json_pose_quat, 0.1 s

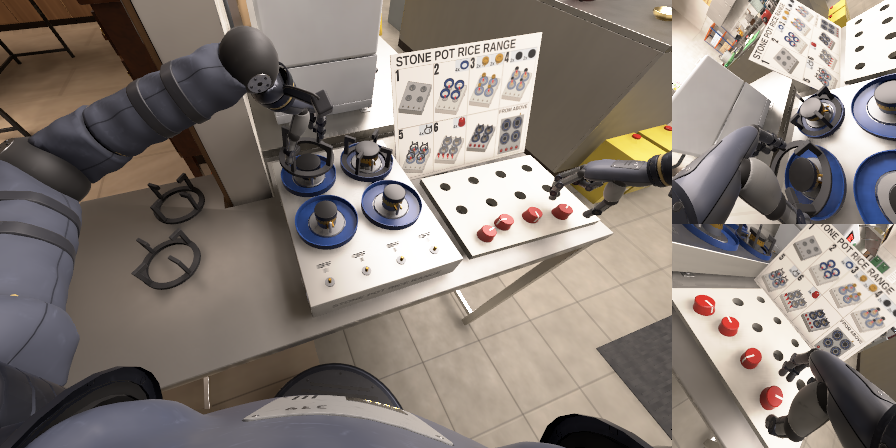R 560 -501 60, -1 0 -100, 73 69 -1, 57, tips 15 11 124, 24 83 125, 7 82 126, -10 40 66, -21 39 59. L 571 108 175, 4 10 -99, -89 45 1, 96, tips 16 14 121, 21 -94 127, 5 -116 123, -12 -100 122, -27 -99 105. Base. Camera 123 6 525, 58 5 -82, 9 -100 0
{"right": {"position": [0.560, -0.501, 0.060], "rotation": [0.003, -0.397, -0.918, 0.001], "gripper": 0.057, "thumb": [0.015, 0.011, 0.124], "index": [0.024, 0.083, 0.125], "middle": [0.007, 0.082, 0.126], "ring": [-0.010, 0.040, 0.066], "little": [-0.021, 0.039, 0.059]}, "left": {"position": [0.571, 0.108, 0.175], "rotation": [0.044, -0.523, 0.851, 0.031], "gripper": 0.096, "thumb": [0.016, 0.014, 0.121], "index": [0.021, -0.094, 0.127], "middle": [0.005, -0.116, 0.123], "ring": [-0.012, -0.100, 0.122], "little": [-0.027, -0.099, 0.105]}, "base": [0.000, 0.000, 0.000]}

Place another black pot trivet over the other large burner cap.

{"right": {"position": [0.559, -0.500, 0.061], "thumb": [0.015, 0.010, 0.124], "middle": [0.007, 0.083, 0.126], "little": [-0.022, 0.039, 0.059]}, "left": {"position": [0.573, 0.107, 0.152], "rotation": [0.052, -0.526, 0.849, 0.030], "gripper": 0.089, "thumb": [0.013, 0.008, 0.122], "middle": [0.005, -0.098, 0.126], "ring": [-0.012, -0.099, 0.122], "little": [-0.027, -0.100, 0.105]}}
